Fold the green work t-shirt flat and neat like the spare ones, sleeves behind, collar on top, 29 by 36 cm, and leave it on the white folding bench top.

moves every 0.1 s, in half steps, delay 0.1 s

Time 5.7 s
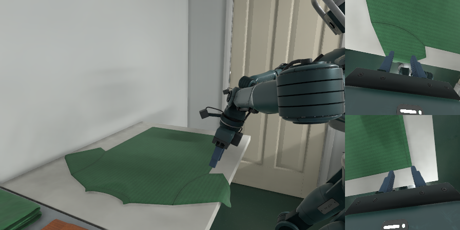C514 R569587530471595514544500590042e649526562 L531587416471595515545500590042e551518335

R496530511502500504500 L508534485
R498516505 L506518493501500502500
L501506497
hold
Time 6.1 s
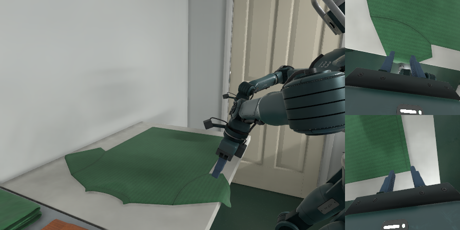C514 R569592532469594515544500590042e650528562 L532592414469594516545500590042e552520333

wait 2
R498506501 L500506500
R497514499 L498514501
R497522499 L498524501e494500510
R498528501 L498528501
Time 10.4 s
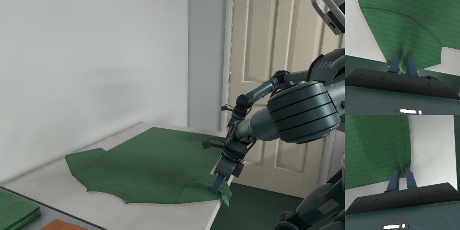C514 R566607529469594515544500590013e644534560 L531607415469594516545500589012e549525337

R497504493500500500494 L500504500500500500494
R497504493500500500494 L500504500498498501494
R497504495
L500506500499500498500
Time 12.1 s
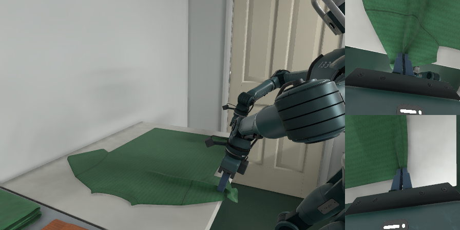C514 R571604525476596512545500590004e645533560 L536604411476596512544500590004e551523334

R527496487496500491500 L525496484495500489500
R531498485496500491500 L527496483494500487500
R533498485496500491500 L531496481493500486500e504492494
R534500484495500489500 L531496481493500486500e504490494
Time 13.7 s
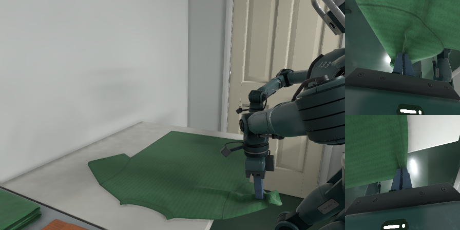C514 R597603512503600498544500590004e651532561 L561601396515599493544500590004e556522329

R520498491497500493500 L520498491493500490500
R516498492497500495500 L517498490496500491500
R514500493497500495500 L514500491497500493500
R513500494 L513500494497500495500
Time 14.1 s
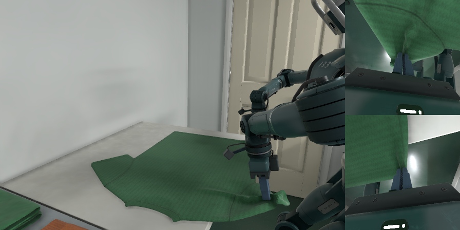C514 R601603510508600496544500590004e652532562 L565601394521597490545500590004e556522328

hold
L502500499
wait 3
L500498500
R500496500499500498500 L498490501
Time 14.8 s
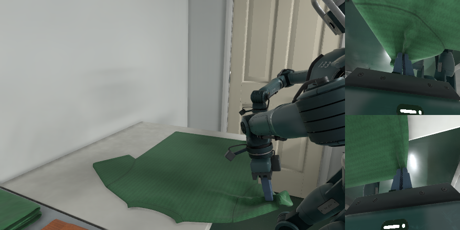C514 R602602510509600496544500590004e652532562 L566601393522597489545500590004e556522329

R498492501498500496500 L494480501
R496488502497500495500 L490472502499500498500
R495486503497500495500e491488500 L488468503
R493486503497500495500 L485464505499500498500
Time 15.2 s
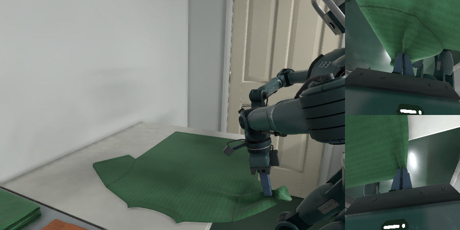C514 R601600510512599494544500590004e651531562 L564596394523597489545500589004e557521328

R493486503497500493500 L483464506498500496500
R491484504498500492500 L480462509
R488482508498502492500 L478460510498500496500
R488482508496500491500 L475460512e489482514
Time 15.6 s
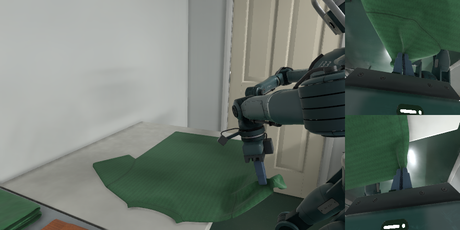C514 R599597511517598492545500589004e648529561 L560587396525596488545500590004e555519329

R486482507495500489500 L469458515498500496500e485478516
R482482509495500489500 L464458517498500496500e483476521
R480482509495500489500 L460462519496500497500e479480526
R478484510494500487500 L455466521496500497500e477486526
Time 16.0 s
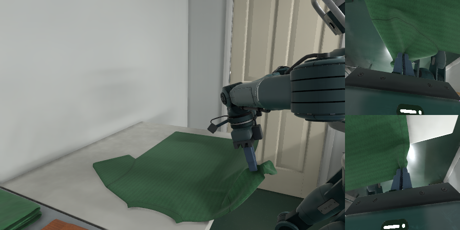C514 R596593513525596488544500590004e645529561 L553579399527595487545500590004e552514334

R477486511494500487500 L453472522497500495500e476488529
R475490512497500488500 L449478524e475486536
R476492514497500488500 L444480527498500496500e476482538
R472492516495500489500 L440480528
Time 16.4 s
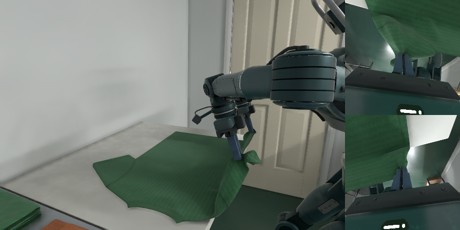C514 R591590515533593484544500590004e638528559 L542573405530594485544500590004e547511341

R471496514495500489500 L440486528498500496500
R473498513495500489500 L440496528498500496500
R473502513495500489500 L440504528498500496500
R474506515494500487500 L440512528496500497500
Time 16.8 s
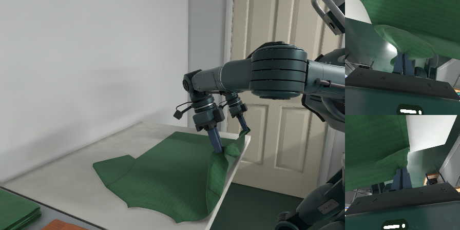C514 R585590518541589479544500590004e632529556 L529572411533593484544500590004e541510352

R474508515496500486500 L441518526496500497500
R475510512497500488500 L445522524497500495500
R477512511496500491500 L449524524497500495500
R479514512496500491500 L455528521498500496500
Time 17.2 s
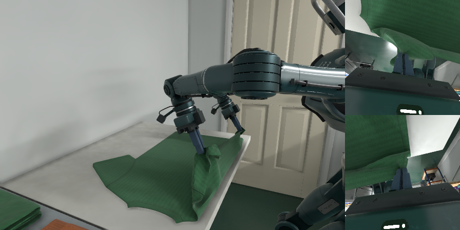C514 R579592521548584476545500590004e625531552 L517576417537591482544500590004e537513364

R481514511496500491500 L458532520498500496500
R484514508498500490500 L462536518498500496500
R486516507498500490500 L466538516496500497500
R487518506497500493500 L471538514496500497500
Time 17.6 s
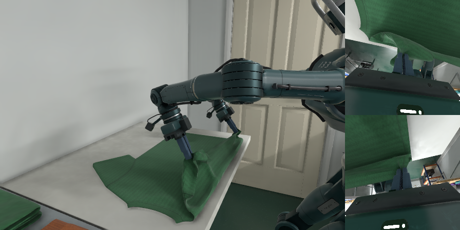C514 R575595523554580473545500589004e618534548 L509584421540590480544500590004e534518375

R487516506497500493500 L475536512498500496500
R489514505497500493500 L480536509498500496500
R494514505497500495500 L483534506498500496500
R495514504497500495500 L486530504
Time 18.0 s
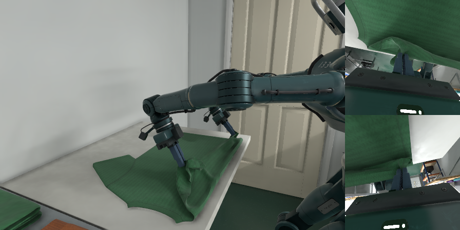C514 R573598524558576471545500589004e614537544 L505591423543588479544500590004e534524384

R495512503497498495500 L489528505497500499500
R495512503500498496500 L491526504
R496510502500500496500 L493522503499500498500
R498506501
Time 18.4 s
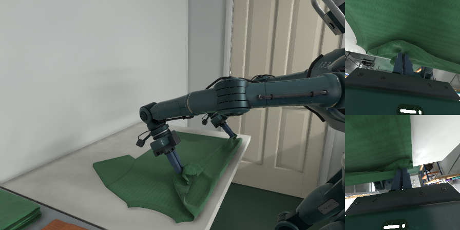C514 R572601524561573470544500590004e611539541 L503597424544587478544500590004e534528390

hold
L500500500
hold
hold
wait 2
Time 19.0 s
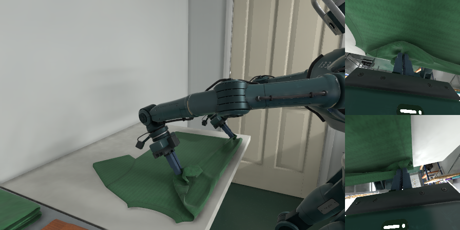C514 R572601524561573470545500589004e611539540 L503597424544587478544500590004e534529390

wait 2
R503500501 L502500499
R504500500 L504500498 B501500500
R505500497 L505498497 B503500500
R507500497 L506500495 B505500500
R509500496 L509500496e498488487 B506500500
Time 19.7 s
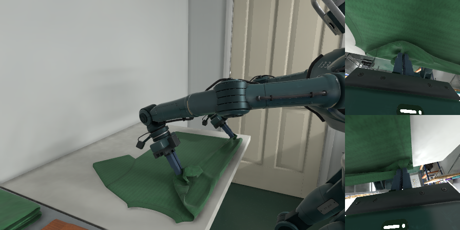C514 R572601524561573470545500590004e611539542 L503597424544587478544500590004e533528389

R513500494 L513500494 B507500500
R514500493 L514500493 B508500500
R516502492 L515502490 B509500500
R518500491 L515500490 B510500500
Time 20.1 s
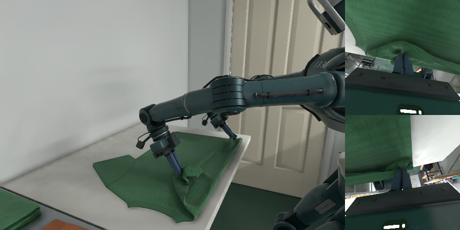C514 R572601524561573470545500590004e611539546 L503597424544587478544500590004e530526386

R520500491 L518498491 B510500500
R522500490 L522498490 B511500500
R523500489 L523500489 B513500500
R525500488e518492516 L523500489 B514500500
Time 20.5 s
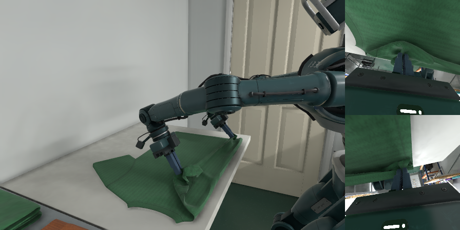C514 R572601524561573470545500590004e610538551 L503597424544587478544500590004e526524382

R525500488 L525502488 B514500500
R527500487 L527500487 B515500500
R527498487 L526498485 B516500500
R527500487 L526500485 B516500500
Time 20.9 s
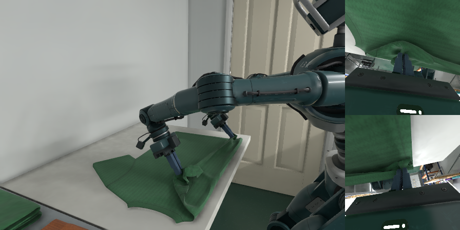C514 R572601524561573470545499590004e609537557 L503597424544587478544500590004e521523379

R529500486 L531500485 B516500500
R533500485 L531500485 B517500500
R531500485 L531500485 B517500500
R531500485 L531500485 B517500500
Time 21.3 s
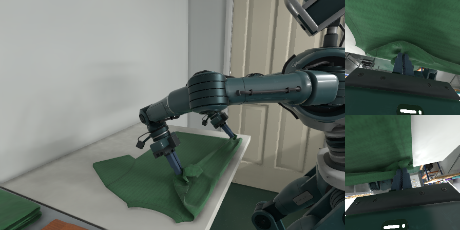C514 R572601524561574470545499590004e607537563 L503597424544587478544500590004e515522376

R533500485 L533500485 B517500500
R531500485 L531500485e505492478 B517500500
R531500485 L528500484 B517500500
R531500485 L528500484 B518500500
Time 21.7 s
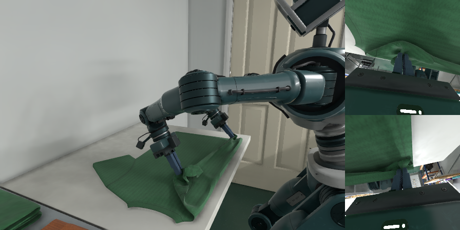C514 R572601524561573470545499590004e605537568 L503597424544587478544500590004e510521374

R531500485 L531500485 B517500500
R529498486 L529500486 B517500500
R529498486 L529500486 B516500500
R527500487 L528500484 B516500500
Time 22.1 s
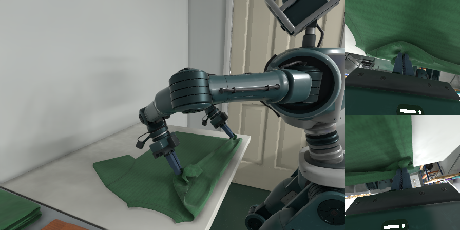C514 R572601524561573470545499590004e603537573 L503597424544587479544500590004e506521372

R527500487 L527500487 B515500500
R527500487 L525498488 B514500500
R525500488 L523500489 B514500500
R523500489 L523500487 B513500500
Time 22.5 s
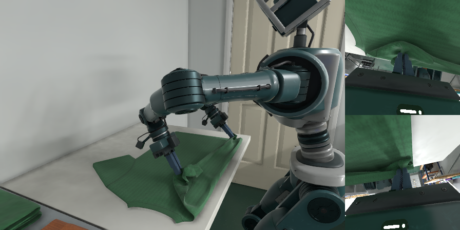C514 R572601524561573470545499590004e601538577 L503597424544587478544500590004e502521370

R522500490 L522500490 B512500500
R520500491 L520500491 B511500500
R518498491 L518500491 B510500500
R516500492e506494504 L516500492 B509500500
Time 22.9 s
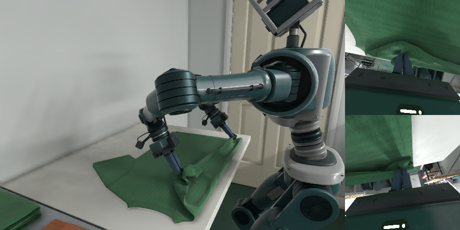C514 R572601524561573470545499590004e599538580 L503597424544587479544500590004e499521369

R514500493e501492502 L514500493e504494494 B508500500
R513500494498500501500e508498503 L512498492 B507500500
R511500495 L511498495 B506500500
R509500496 L509500496 B505500500
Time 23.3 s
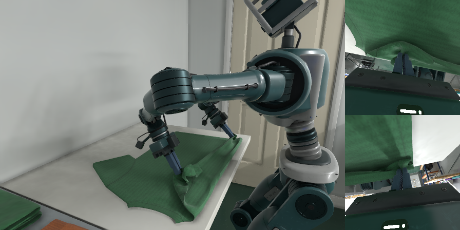C514 R572601524561573470545500589004e598537582 L503597424544587479544500590004e497520369

R505498497 L505502497 B504500500
R504500498 L504502498
L504500498
hold
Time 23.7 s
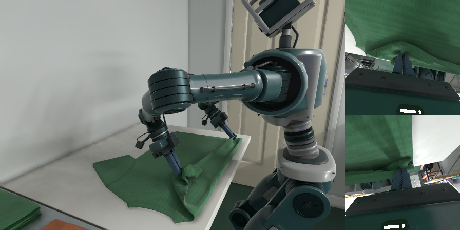C514 R572601524561573469545500589004e597537583 L503597424544587478544500590004e496520369

hold
hold
hold
R502496499499500498500 L504490498498500496500
R505490497498500496500 L507478497497500493500
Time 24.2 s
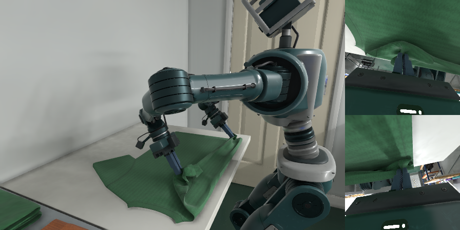C514 R572601524561573469545500589004e597537583 L503597424545587478544500590004e497520369

R507484497497500495500 L511468495496500491500
R509482496497500493500 L516462492494500487500
R511480495497500493500 L520458491493500486500
R513480494496500491500 L523456489492500484500
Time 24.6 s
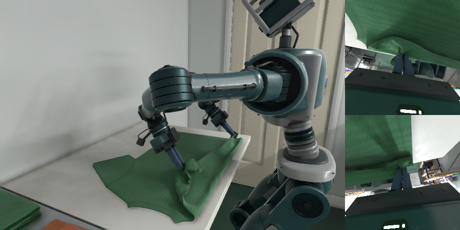C514 R574598524564570468545500589004e598537583 L506590423551582475544500590004e497519368

R516478492496500491500 L531454485491500482500
R518480491495500489500 L534456484491500482500
R520482491495500489500 L538460482491500482500
R522482490494500487500 L542462480491500482500
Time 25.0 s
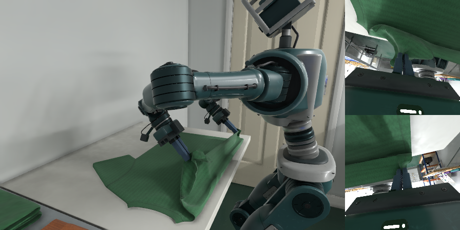C514 R577593522568564465545500589004e599536583 L512580419561574471544500590004e498518366

R522484490495500489500 L543466479492500484500e509490487
R522486490495500489500 L547470478492500484500
R522488490495500489500 L549474477493500486500
R522490490495500489500 L549478477494500487500
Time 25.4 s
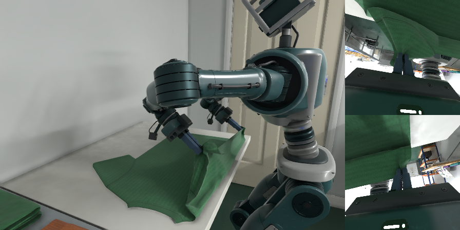C514 R582590519573557463545500589004e600537583 L522574415569564467544500590004e501517362

R520492491496500491500 L545482479495500489500
R518494491497500493500 L542488480496500491500
R514496493497500495500 L536492483496500491500
R513496494499500494500 L527494487
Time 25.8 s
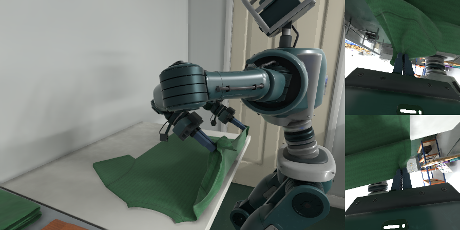C514 R586588518577552461545501589004e601538583 L531570410573558465544500590004e504518358

L514496493498500496500
hold
hold
hold
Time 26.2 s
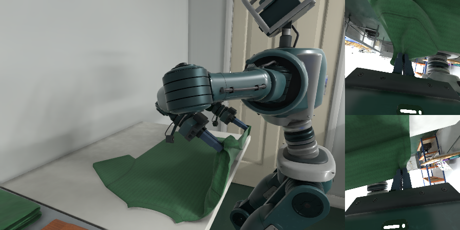C514 R587588517578550461545500589004e601538583 L534570409575556464544500590004e505518357

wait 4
R498500501 L495500503
R496502502499500498500 L487502506499500498500
R493502503498500496500 L484504508498502496500
R491502504498500496500 L479506508497502495500
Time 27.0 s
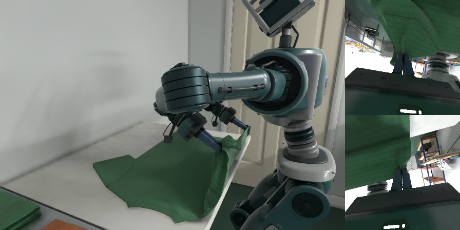C514 R586588517578548461545500589004e600538583 L532570410575555463544500590004e503518359

R491502504498500496500 L476508509497500495500
R491504504497500495500 L475510512497500495500e482496526
R490506507497500495500 L471514514497500495500
R490506507497500495500 L469516515495500494500
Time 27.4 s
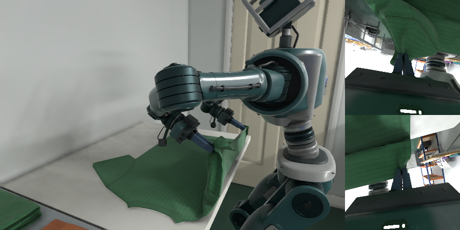C514 R584589518580545460545500589004e598540582 L526572412577551462544500590004e499518364

R489508505497500493500 L469520515495500494500
R487510506497500493500 L469522515497500493500
R487512506497500493500 L467528515496500491500
R487512506497500493500 L469532515496500491500
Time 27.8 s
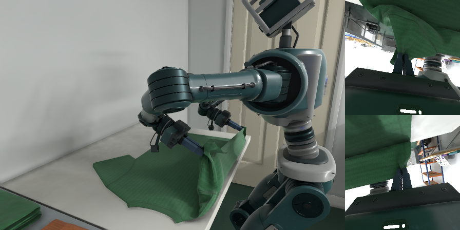C514 R581591520582540459545500589004e595542581 L520577416580544461544500590004e495521372

R489514505496498491500e479504492 L471534514496500491500
R489514505497498493500e480506492 L473534513496500491500
R489514505497500493500 L475534512496500491500
R492514506497500493500 L478534510497500493500
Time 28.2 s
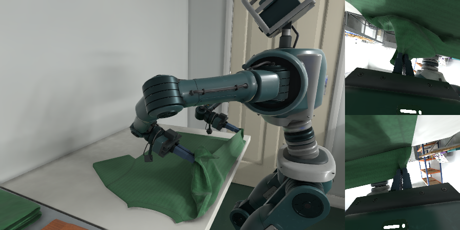C514 R579594521584534458545500589004e592544579 L514584419584537459544500590004e491526381

R495512504497500495500 L482532509497502493500
R495512503497500495500 L483530506497502493500
R495512503 L487530506497500495500
R496510502498500496500 L489526505498500496500
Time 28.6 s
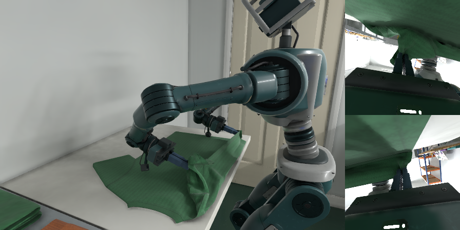C514 R578596522585529457545500589004e590546578 L510591420585532458544500590004e490532387

R496508502498500496500 L491522504498500496500e497510521
R498506501 L493518503496500497500
R498504501501500497500
hold
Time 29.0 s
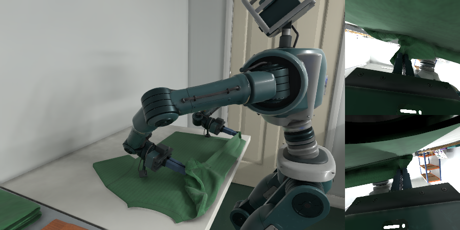C514 R577598522586527457545500589004e589547577 L509595421586529458544501590004e489534391

hold
hold
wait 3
R495502503 L495502503
R491502504e486492498 L489504505
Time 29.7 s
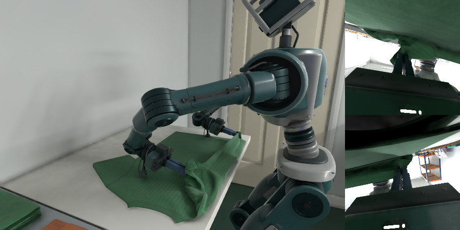C514 R577598522586527457545500589004e588547577 L509595421586529458544501590004e489534391

R487502506e481488498 L486506507
R487502506e483488497 L486506507
R489504505 L487504506503500501500
R490504507500500500526 L487504506501500502526
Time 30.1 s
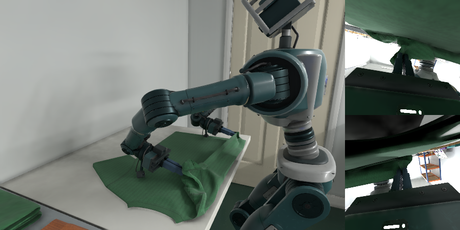C514 R575598523586527457545500589004e585545576 L506596423586529458544500590004e489535394

R492502506 L489504505501500502500
R491500504500500500532e488492497 L489502505501500502537
R490500502501500502500 L487498506502500504500e496492511
R489498505503500505500 L484496508503500505500e496488511
